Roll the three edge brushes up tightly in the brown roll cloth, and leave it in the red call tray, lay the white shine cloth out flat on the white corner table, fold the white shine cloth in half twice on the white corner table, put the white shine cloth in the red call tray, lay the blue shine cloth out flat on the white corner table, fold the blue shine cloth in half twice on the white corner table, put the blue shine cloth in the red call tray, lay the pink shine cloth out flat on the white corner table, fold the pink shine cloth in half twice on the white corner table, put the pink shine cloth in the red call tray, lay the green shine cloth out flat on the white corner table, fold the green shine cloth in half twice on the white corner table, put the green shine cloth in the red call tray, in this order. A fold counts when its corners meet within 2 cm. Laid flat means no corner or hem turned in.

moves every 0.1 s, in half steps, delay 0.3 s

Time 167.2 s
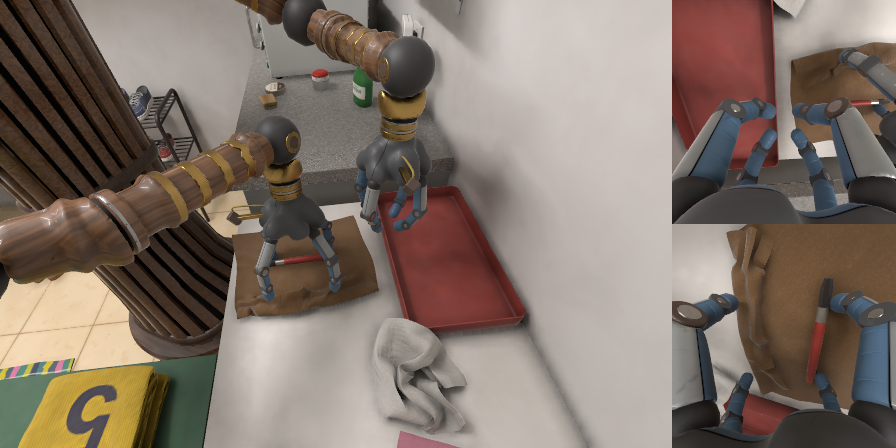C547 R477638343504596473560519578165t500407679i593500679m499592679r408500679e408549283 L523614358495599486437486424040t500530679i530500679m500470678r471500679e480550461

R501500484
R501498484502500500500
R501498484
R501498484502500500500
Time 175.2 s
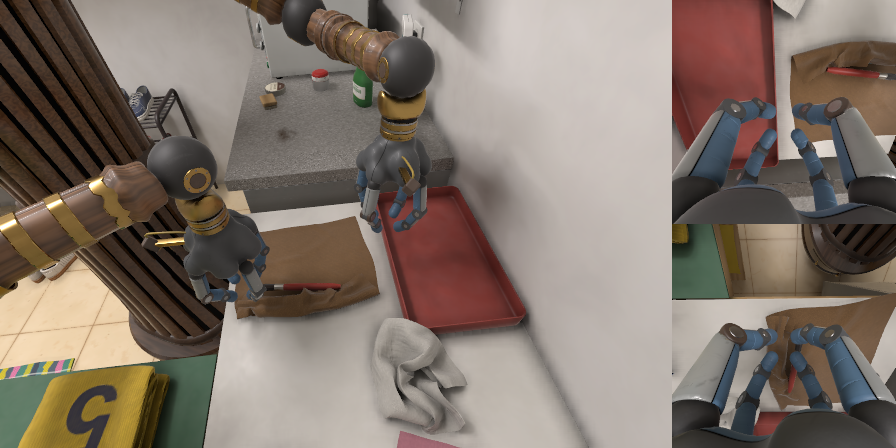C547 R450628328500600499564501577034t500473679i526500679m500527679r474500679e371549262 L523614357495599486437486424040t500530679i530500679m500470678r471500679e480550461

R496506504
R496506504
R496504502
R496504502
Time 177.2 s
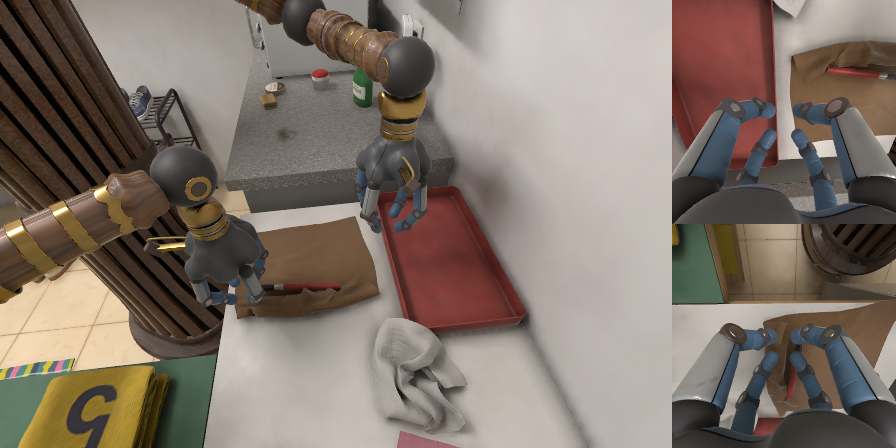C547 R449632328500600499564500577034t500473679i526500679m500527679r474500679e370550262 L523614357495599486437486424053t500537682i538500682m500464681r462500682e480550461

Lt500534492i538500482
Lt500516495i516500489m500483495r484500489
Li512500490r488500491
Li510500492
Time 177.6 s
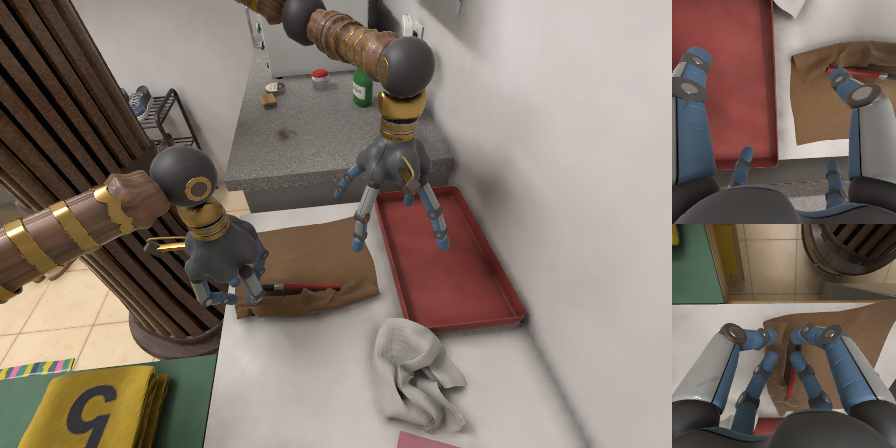C547 R449632328500600499564501577034t500473679i526500679m500527679r474500679e370550262 L523614357495599486437486424189t500604681i633500667m500396681r367500667e480550461

Lt500499500r494500495
Rt500499500i501500500m500501500r499500500 L498498502502502500500t500490500m500506500
L496500500502504500500t500487500m500512500
Ri501500500r499500500 L496500498500506498500t500489500m500511500
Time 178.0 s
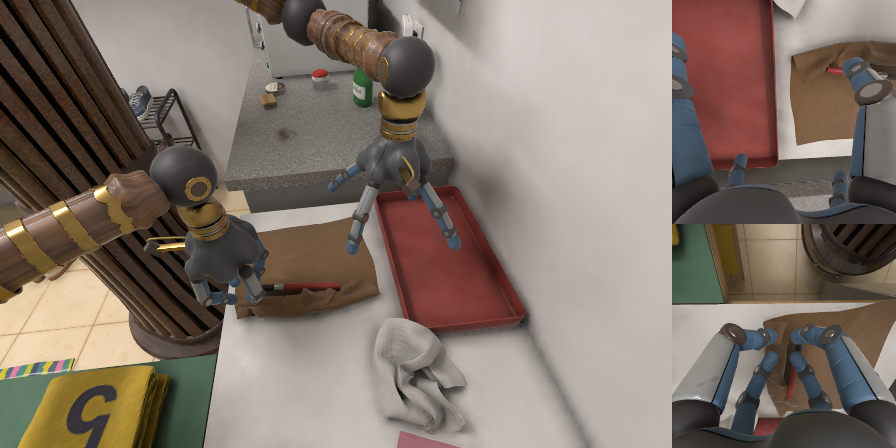C547 R449632328500600499564501577034t500473679i526500679m500527679r474500679e370550262 L523614357495599486437486424196t500610679i646500657m500390679r356500659e480550461

R498500502502498500500 L494500498500508498500t500492500m500510500
L494500498502510498500t500495500m500511500
R498498502500500500500 L494500496502512498500t500496500m500511500
L494502496502514500500t500495500m500510500
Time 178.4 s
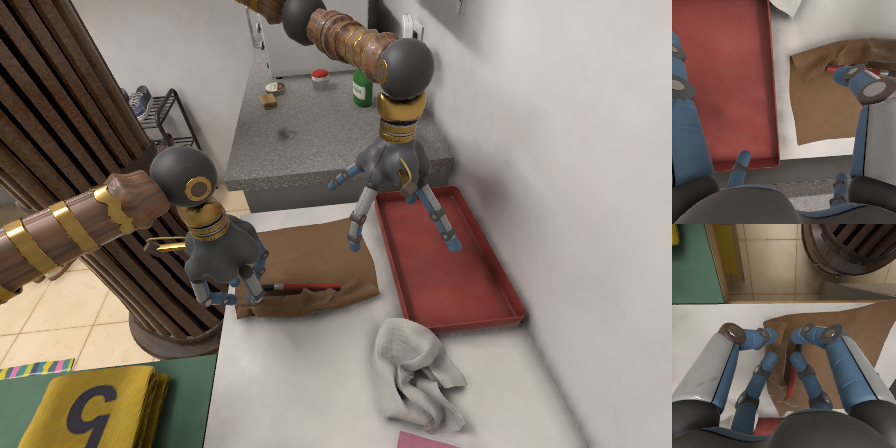C547 R449632328500600500563500578036t500472679i527500679m500528679r473500679e369550262 L522614357495599487434488426174t500596679i646500657m500403679r354500658e480549460

L494502496502514500500t500493500m500511500
L494500494502516498500t500492500m500511500
R498500502 L492500495502516496500t500492500m500511500
L492500495502516498500t500492500m500511500
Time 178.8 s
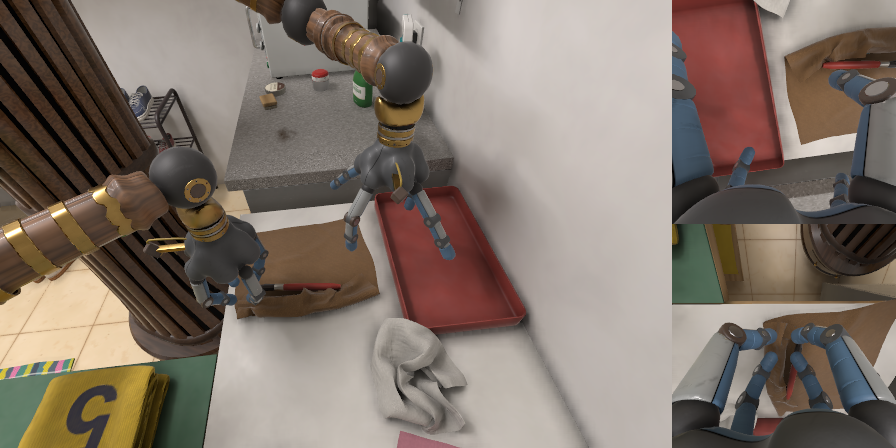C547 R449632328500600500563500578036t500472679i527500679m500528679r473500679e369550262 L521615356495599490426489433154t500589679i646500657m500416679r354500657e480548458

L492500495502518498500t500493500m500511500
L492502495502518498500t500493500m500512500
L490504495502518498500t500492500m500512500
L490502495502518498500t500492500m500512500e503488484
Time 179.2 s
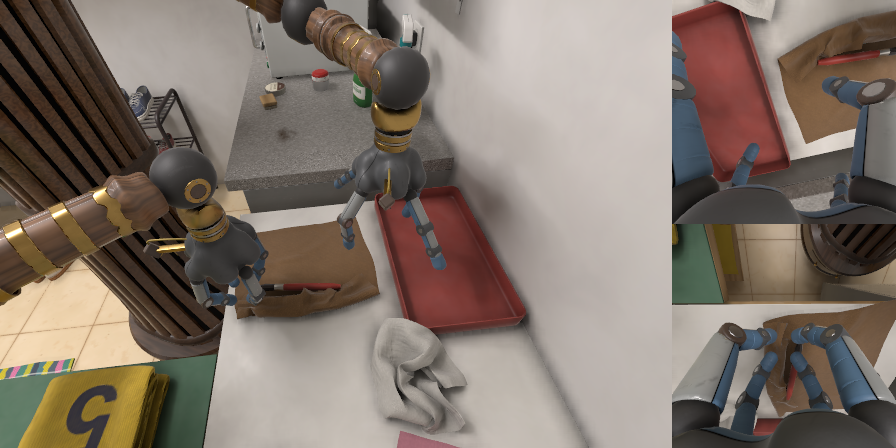C547 R449632328500600500563500578036t500472679i527500679m500528679r473500679e369550262 L520616354496600492418492444130t500579679i646500657m500430679r354500657e480547455

R498500502 L491502493502520498500t500490500m500513500e505484484
L491502493502520498500t500489500m500513500
L489502493502518498500t500488500m500513500
R498498502 L489502493502518498500t500488500m500513500
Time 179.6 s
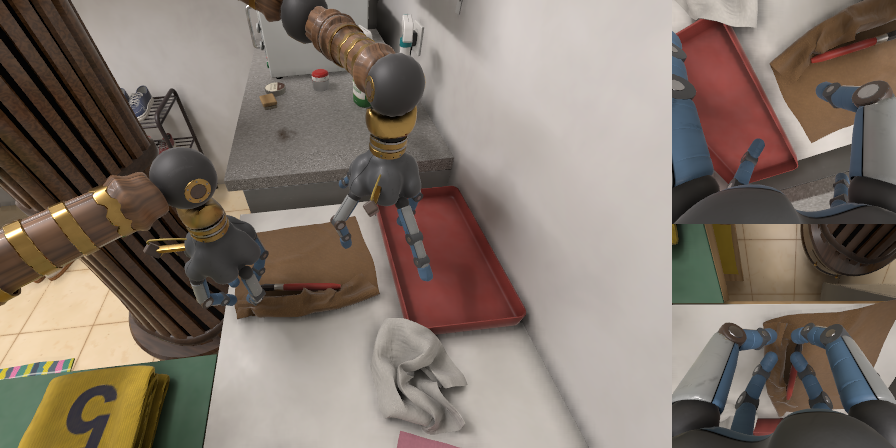C547 R449632328500600500563500578036t500472679i527500679m500528679r473500679e369550262 L518617352496600494410494456106t500569679i646500657m500444679r354500657e481545453

L491502493502520498500t500487500m500513500
L491502493502518498500t500487499m500514499
R498500502 L489504493502518498500t500487499m500514499
L489504493502518498500t500487500m500513500
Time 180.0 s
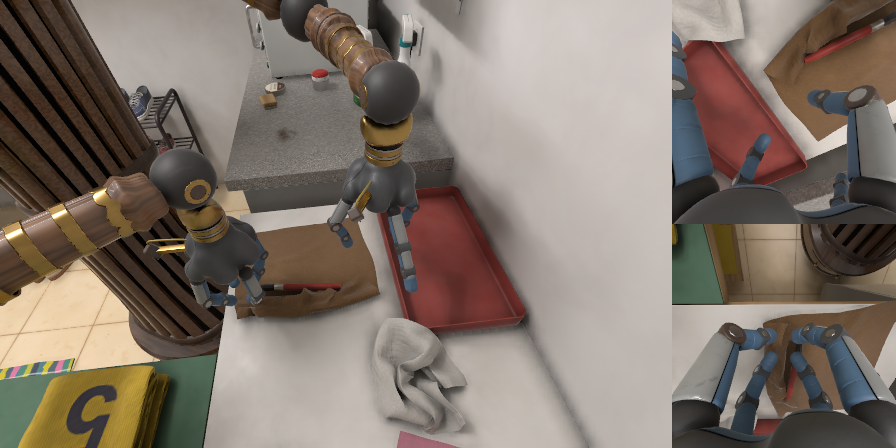C547 R449632328500600500563500578036t500472679i527500679m500528679r473500679e369550262 L516618350497600497405496470075t500553679i646500657m500459680r354500657e481544450

L492502495502516498500t500489500m500511500
R498498502 L492502495502514498500t500489500m500506500
L491504493502514498500t500488500m500504499
R498500502 L491504493500514498500t500488500
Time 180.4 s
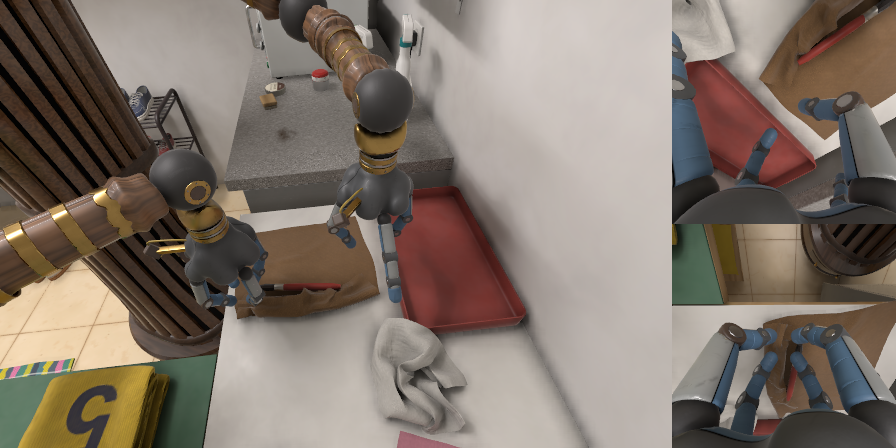C547 R449632328500600500563500578036t500472679i527500679m500528679r473500679e369550262 L515619348498600499401498483043t500537679i646500657m500475680r354500657e481543447

L492502495500512498500t500498499i499500501m500505498r500500501
R498500502 L494502496502510498500t500494496i494500505m500514493r505500505
L494504494502510498500t500499500i499500500m500501500r501500500
L494504494500508500500t500492498i497500502m500506497r502500501
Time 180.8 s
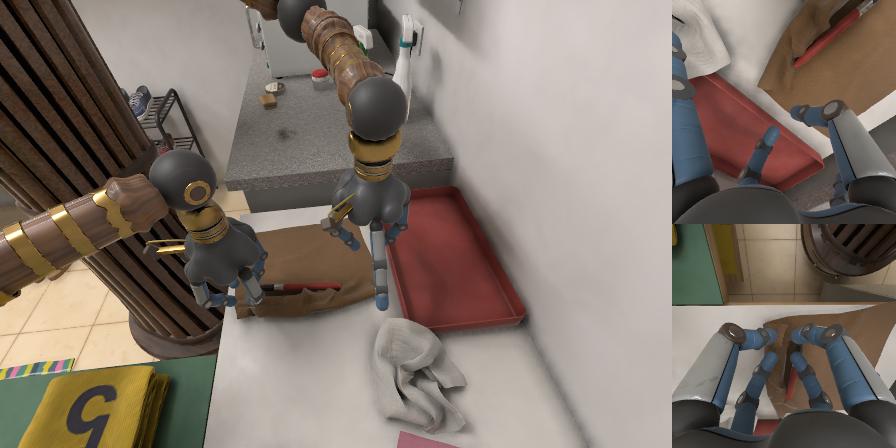C547 R449633328500600500563500578036t500472679i527500679m500528679r473500679e369551262 L513620346500600500400499493026t500525679i646500657m500479679r354500657e480543445

R498500502 L494504496500506500500t500489496i493500505m500510494r503500502
L494504496500504500500t500501502i503500498m500494503r495500496
L494506496t500504503i504500497
R498500502 L496506496500502500500i506500495m500488506r490500491e499492488
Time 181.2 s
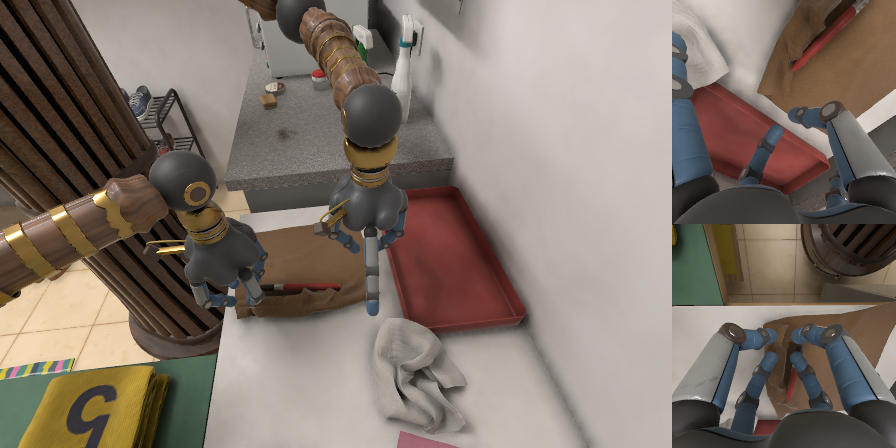C547 R449633328500600500563500578036t500472679i527500679m500528679r473500679e369551262 L512621344500600501400500500010t500517676i641500661m500488674r361500664e480543443

L496506496500504498500r495500496e499494488
L496504496r497500497
R498500502 L494506496498502500500
R496500502 L496506496498502500500
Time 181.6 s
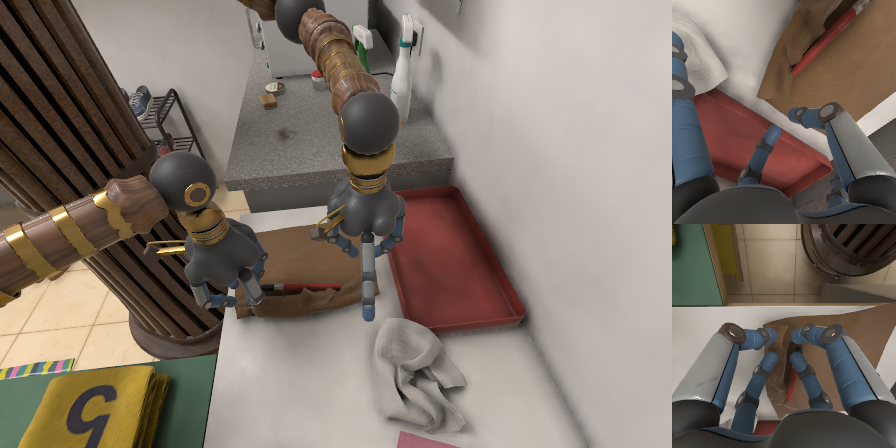C547 R449633328500600500563500578036t500472679i527500679m500528679r473500679e369551262 L511623343501600501400501502023t500521679i645500658m500479679r356500659e480542442

L496508496500502500500
L496510496500504500500
R498500502 L494510496
L494508496
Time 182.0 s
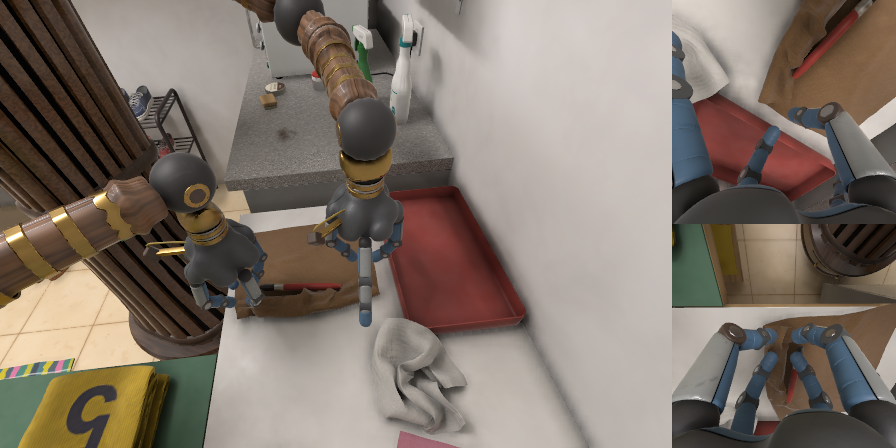C547 R448634328500600500563500578036t500472679i527500679m500528679r473500679e368551262 L511625341500600501400500504024t500521679i646500657m500478679r354500657e479543440

R498500502 L496508496500502500500
R498500502 L498508496
R498502502 L496510498
R498502502 L496510498
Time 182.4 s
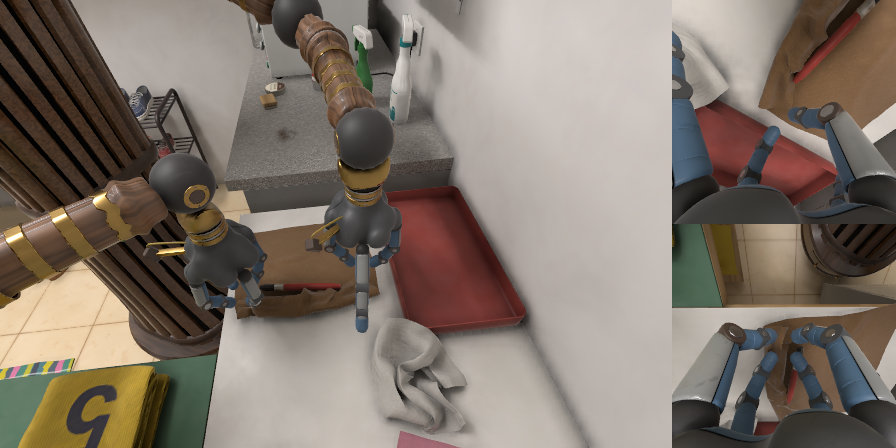C547 R448634328500600500563500578036t500472679i527500679m500528679r473500679e368551262 L510628340500600501400500506024t500521679i646500657m500478679r354500657e478544439

R498502502 L496510498500502500500
R498502502 L496508498
R498504502 L496508500
R496506502 L498510500
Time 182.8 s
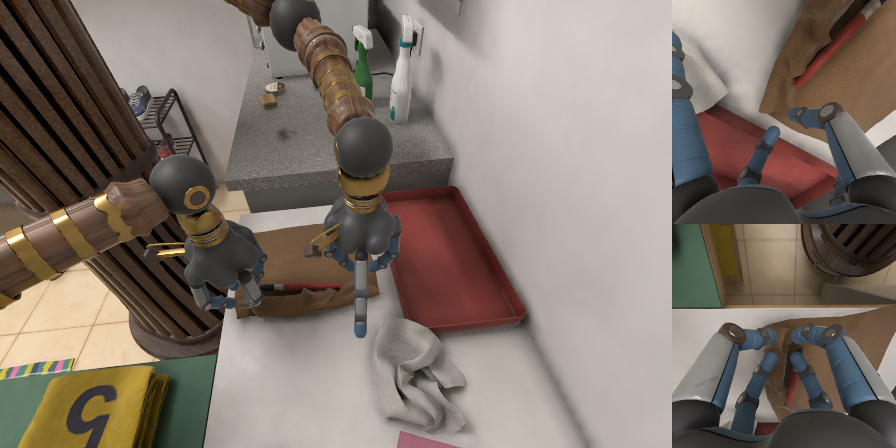C547 R448635328500600500563500578036t500472679i527500679m500528679r473500679e368551262 L509630339500600501400500507024t500521679i646500657m500478679r354500657e477545437

R496506502 L498510500
R498504502 L498508500
R498504502 L498508502
R498504502 L498508502
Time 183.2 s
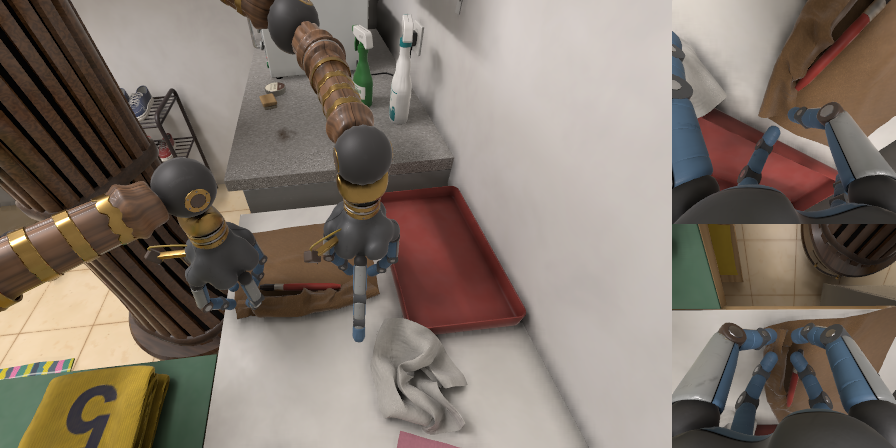C547 R448636328500600500563500578036t500472679i527500679m500528679r473500679e368552263 L509633338500600501400500507024t500521679i646500657m500478679r354500657e476546436

R498504502 L498510502
R498504502 L496510502
R498502502 L496510502
R498502502 L498508502
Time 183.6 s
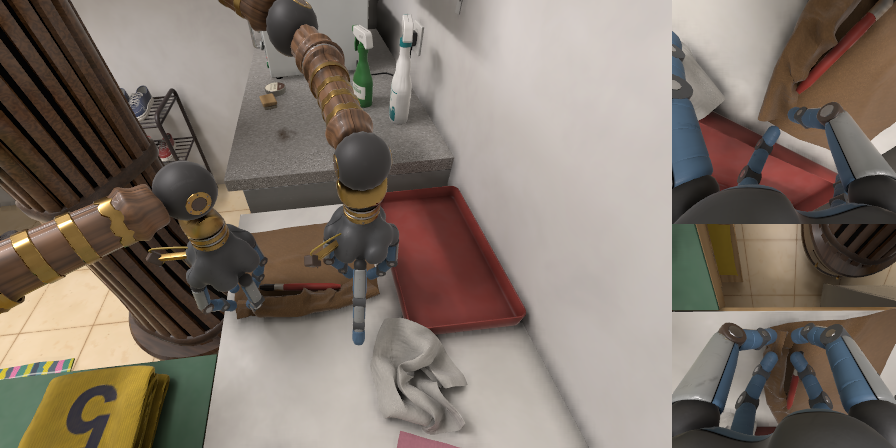C547 R448637328500600500563500578036t500472679i527500679m500528679r473500679e368552263 L509635338500600501400500507024t500521679i646500657m500478679r354500657e475547435

L498504502
L498502502
hold
hold
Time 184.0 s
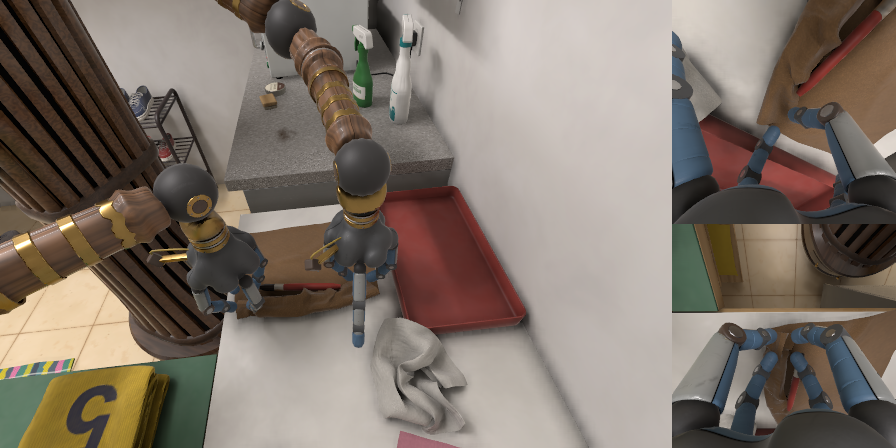C547 R447638328500600500563500578036t500472679i527500679m500528679r473500679e367553263 L509637338500600501400500507024t500521679i646500657m500478679r354500657e475548435

hold
R498502502 L498500502
R498504502 L498504502
R496504502 L498506502e497496492
R496506500 L498508502e497496490
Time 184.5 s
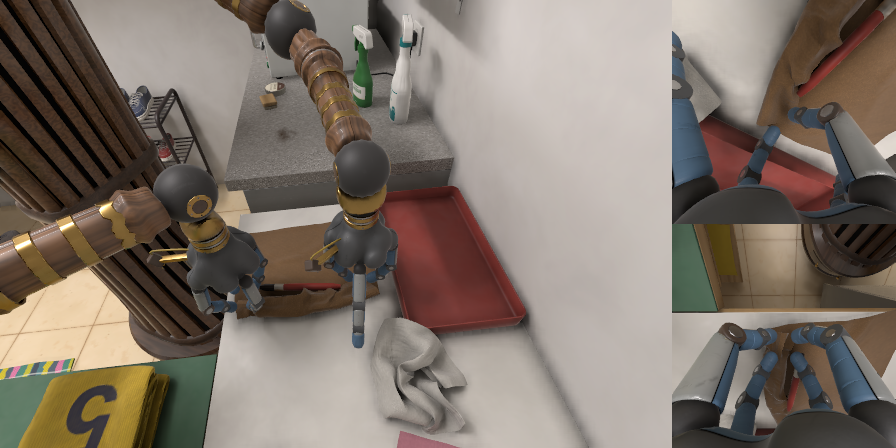C547 R447639328500600500563500578036t500472679i527500679m500528679r473500679e367553263 L509638338500600501400500507024t500521679i646500657m500478679r354500657e474548435

R498508500 L498508502
R498508502 L496510502
R498508502 L498510504
R498506500 L498508504
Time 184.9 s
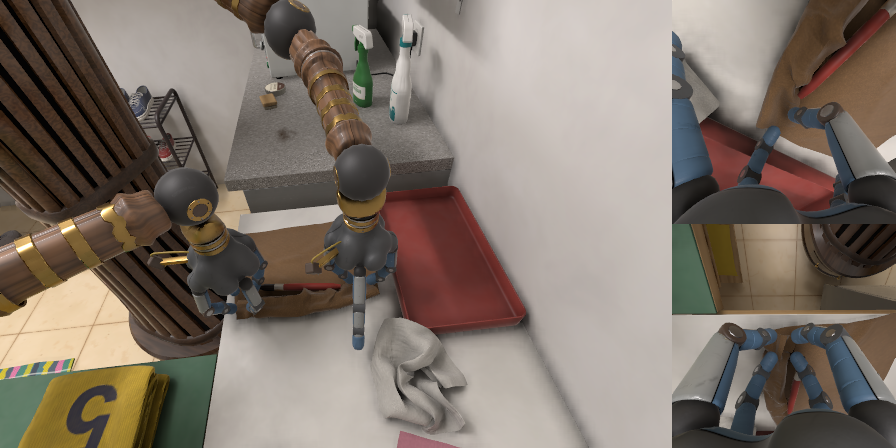C547 R447640327500600500563500578036t500472679i527500679m500528679r473500679e367553263 L509640338500600501400500507024t500521679i646500657m500478679r354500657e474548434

R498504500 L498506502
R498504500 L498504502
hold
R498498502
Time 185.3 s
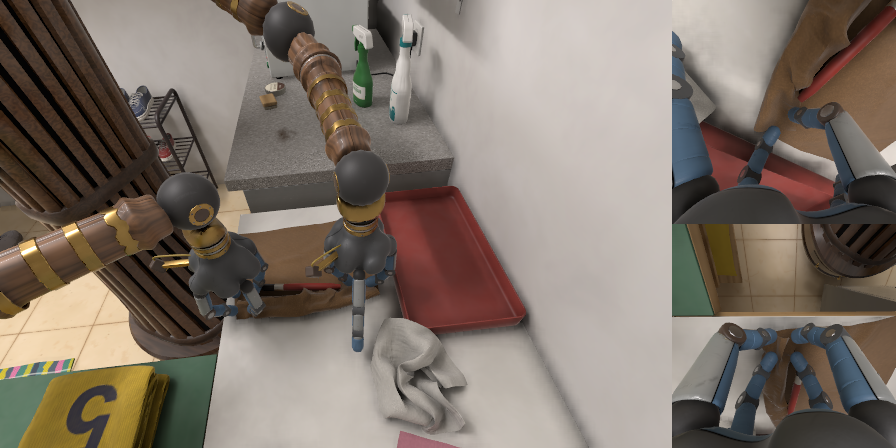C547 R447642327500600500563500578036t500472679i527500679m500528679r473500679e366554264 L509642338500600501400500507024t500521679i646500657m500478679r354500657e473549433

hold
hold
Rt500503500i497500500m500496500r503500500 Lt500498500m500503500
Rt500505500i495500500m500494500r505500500 Lt500495500m500505500
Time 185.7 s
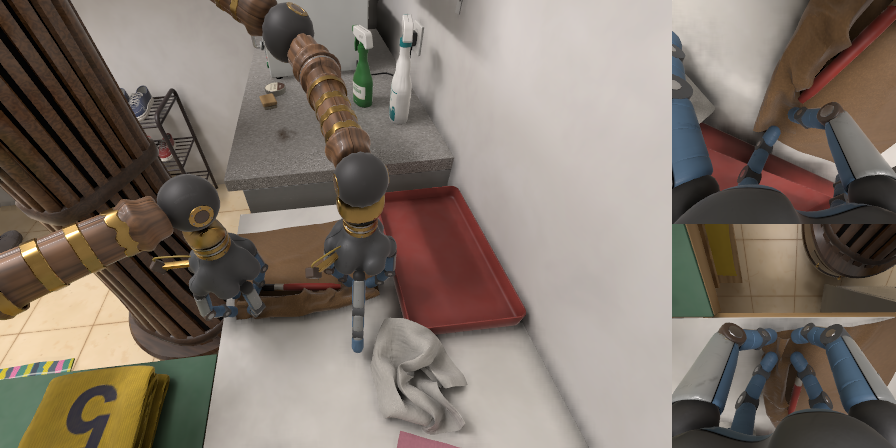C547 R447642327500600500563500578036t500472679i527500679m500528679r473500679e366554264 L509642338500600501400500507024t500521679i646500657m500478679r354500657e473549433

Rt500505500i495500500r505500500 Lm500505500
Rt500505500i494500500m500494500r506500500 Lt500495500m500505500
Rt500505500i494500500m500494500r506500500 Lt500495500m500505500
Rt500505500i494500500m500494500r506500500 Lt500495500m500506500
Rt500506499i494500499m500493499r506500499 Lt500495500m500506500
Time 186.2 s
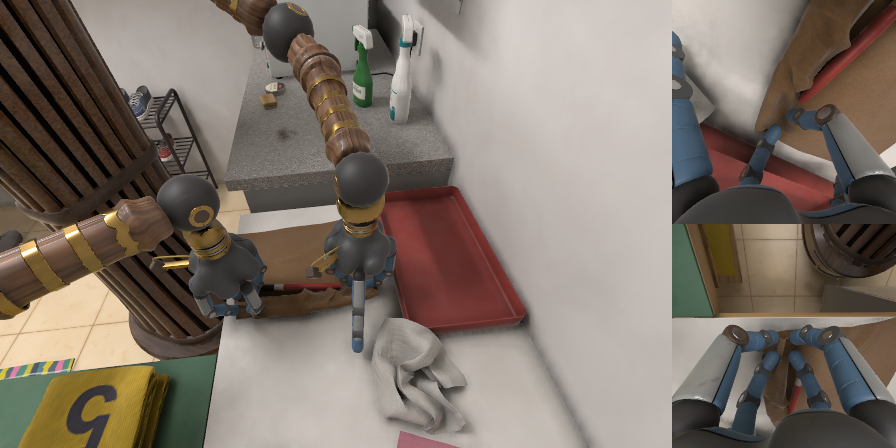C547 R447642327500600500563500578026t500477679i523500679m500523679r477500679e366554264 L509642338500600501400500507015t500517679i646500657m500483679r354500657e473549433

Rt500506499i494500499m500493499r506500499 Lt500495500m500506500
Rt500505500i494499500m500494500r506500500 Lt500495500m500506500
Rt500504500i495499500m500494500r505500500 Lt500495500m500507502
Rt500505500i494499499m500493499r506500499 Lt500493500m500508500
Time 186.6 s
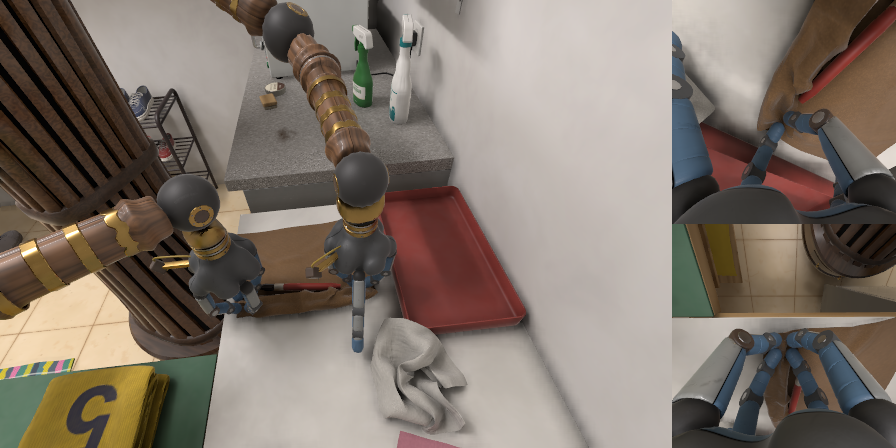C547 R447642327500600500563500578012t500484679i516501679m500516679r483500679e366554264 L509642338500600501400500507003t500511679i646500657m500489679r354500657e473549433

Rt500506499i493499499m500491500r508501499 Lt500492496i499500501m500510495r501500501
Rt500507499i492499499m499490500r508501499 Lt500482489i495500504m500524487r506500506
Rt500503498i494499498m499490498r509502499 Lt500474483i492500506m500535478r507500506
Rt500512493i483499490m499481491r517502490 Lt500472482i492500506m500538476r508500506
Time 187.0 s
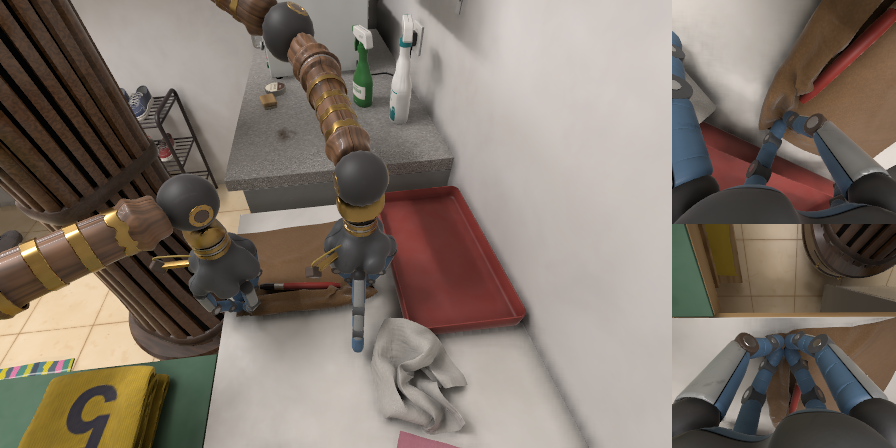C547 R447642327500600500563500578005t500487680i513501680m501512681r487498680e366554264 L509642338500600501400500507000t500511683i646500657m500492683r354500657e473549433

Rt500520488i472499482m499468482r529502481 Li492500506r508500506
Rt500525485i464499474m498460474r536503473 Li492500506r508500506
Rr535503474 Li492500505r508500505
Li492500505r508500505
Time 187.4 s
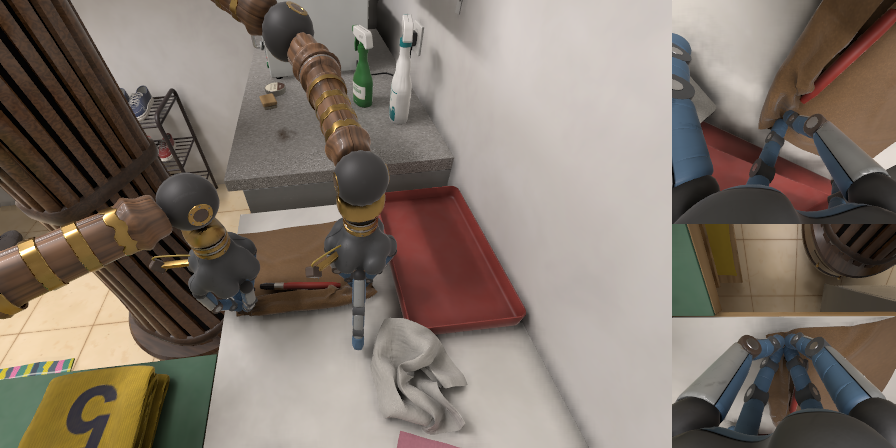C547 R447642327500600500563500578000t500489680i513501682m502509683r488497682e366554264 L509642338500600501400500507000t500512682i638500663m500495682r362500664e473549433

Rt500523485i466500476 Li492500505r508500505
Rm499461475 Li493500504r508500505
Li493500504r509500505
Li493500504
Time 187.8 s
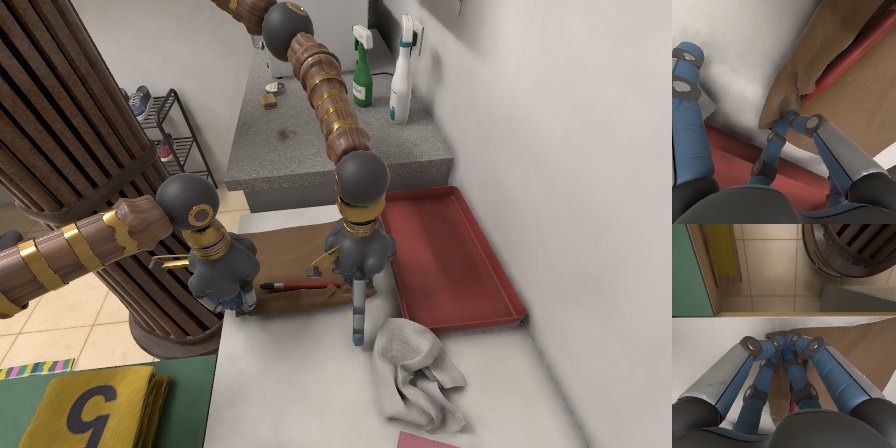C547 R447642327500600500563500578000t500490680i511500681m501508683r488497682e366554264 L509642338500600501400500507000t500512682i629500670m500495682r371500670e473549433

Ri466501476 Li494500503r505500502
Li494500503r504500502
hold
Lr502500501
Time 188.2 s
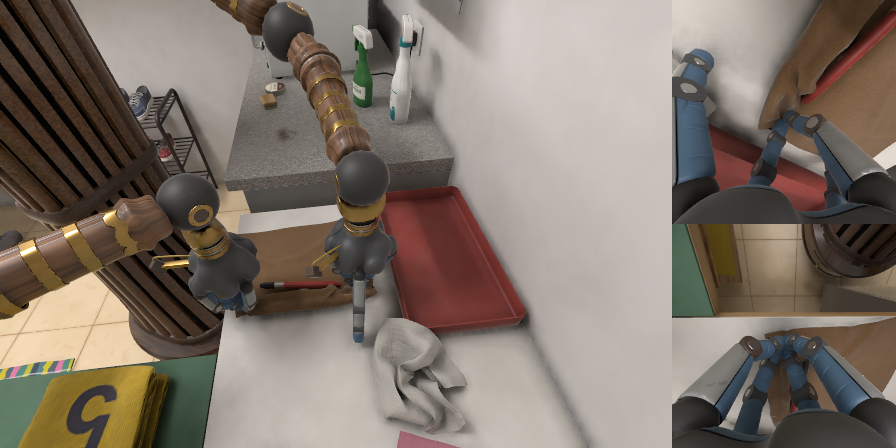C547 R447642327500600500563500578000t500490680i509497680m501508683r488496682e366554264 L509642338500600501400500507000t500512682i620500675m500495682r381500676e473549433

hold
hold
hold
hold
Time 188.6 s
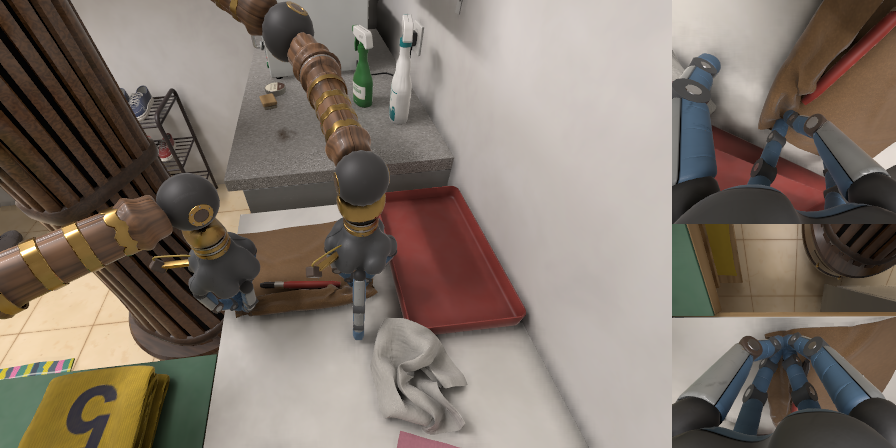C547 R447642327500600500563500578000t500490680i510498680m501508683r488496682e366554264 L509642338500600501400500507000t500512682i616500677m500495682r384500677e473549433

hold
hold
hold
hold
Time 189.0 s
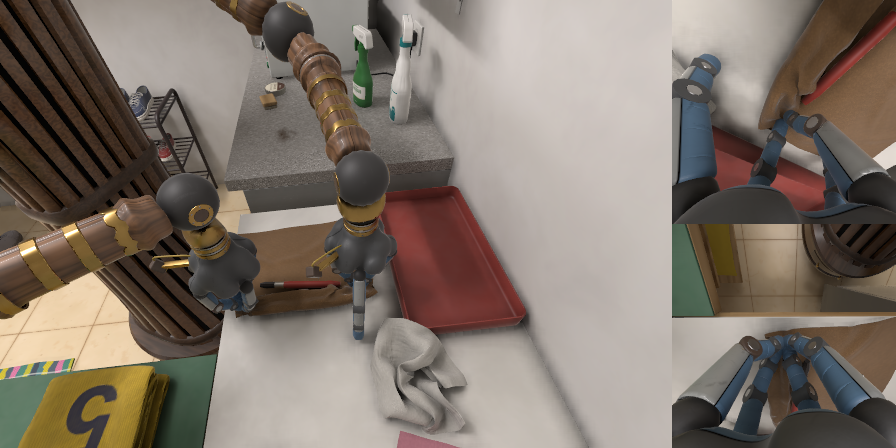C547 R447642327500600500563500578000t500490680i510498680m501508683r488496682e366554264 L509642338500600501400500507000t500512682i616500677m500495682r384500677e473549433

hold
hold
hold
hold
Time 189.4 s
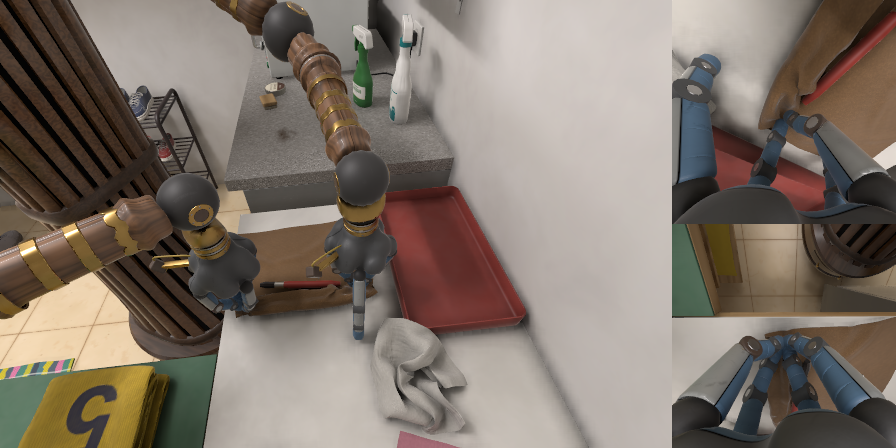C547 R447642327500600500563500578000t500490680i510498680m501508683r488496682e366554264 L509642338500600501400500507000t500512682i616500677m500495682r384500677e473549433

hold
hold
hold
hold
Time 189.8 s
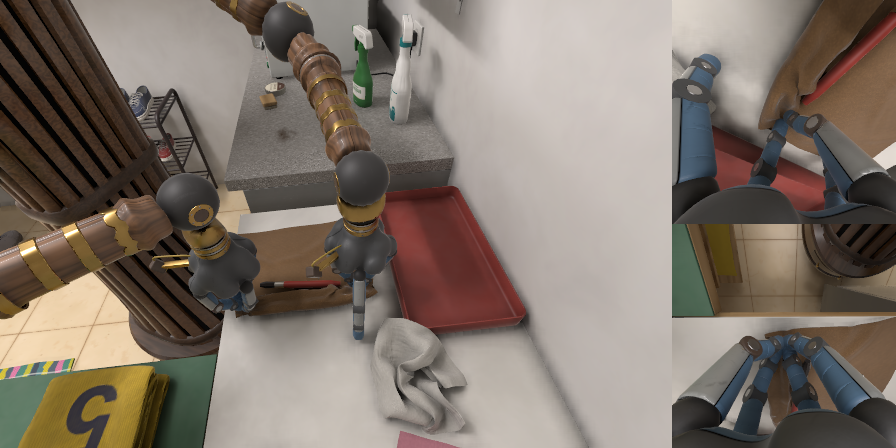C547 R447642327500600500563500578000t500490680i510498680m501508683r488496682e366554264 L509642338500600501400500507000t500512682i616500677m500495682r384500677e473549433

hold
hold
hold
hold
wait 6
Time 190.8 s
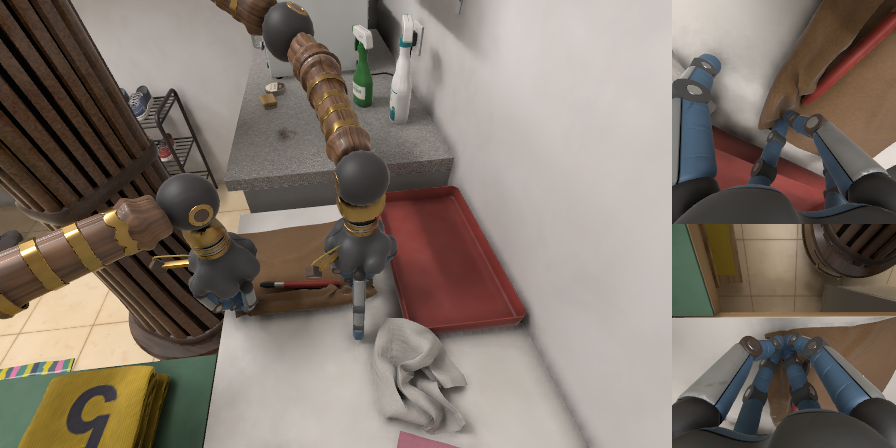C547 R447642327500600500563500578000t500490680i510498680m501508683r488496682e366554264 L509642338500600501400500507000t500512682i616500677m500495682r384500677e473549433

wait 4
R498498502 L498500504
R498496502 L498498506
R498494504 L498494506
R498490506 L498490506
R498486506 L498486506
R496486506 L498486506
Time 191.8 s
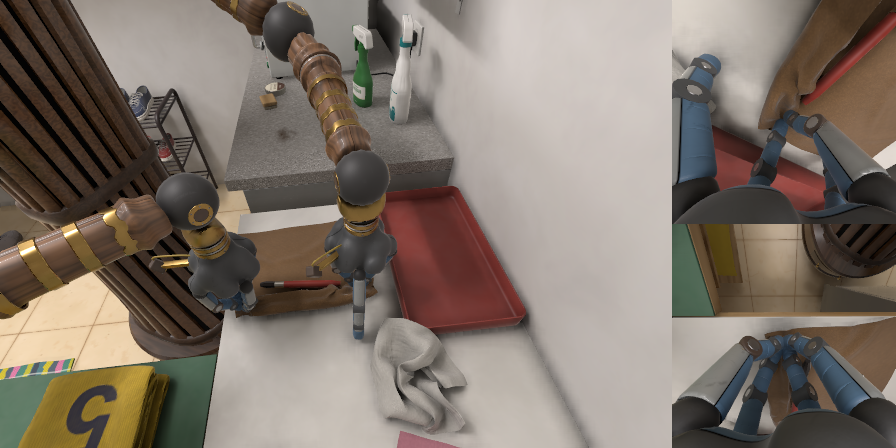C547 R447642327500600500563500578000t500490680i510498680m501508683r488496682e366554263 L509642338500600501400500507000t500512682i616500677m500495682r384500677e474549434

R496486506 L498486506
R498486506 L498486506
R498488506 L498488506
R498490506e508492497 L498490506
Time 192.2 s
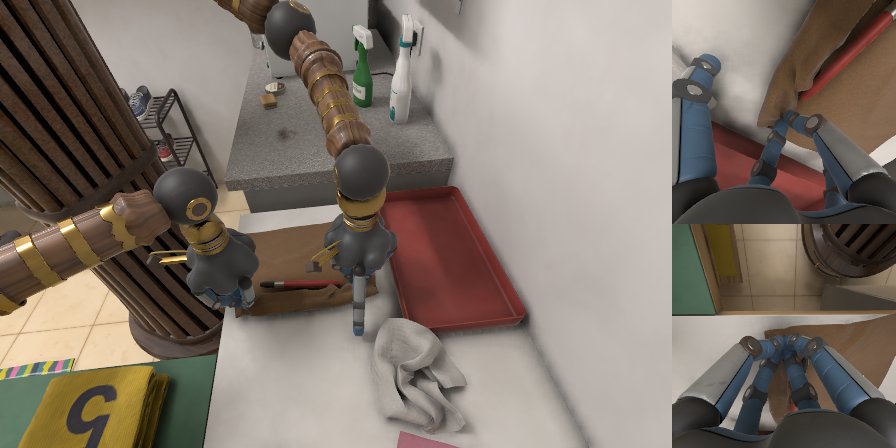C547 R447639328500600500563500578000t500490680i510498680m501508683r488496682e367553263 L509639339500600501400500507000t500512682i616500677m500495682r384500677e475548436

R498492504 L498492506
R498492504 L498492504
hold
hold
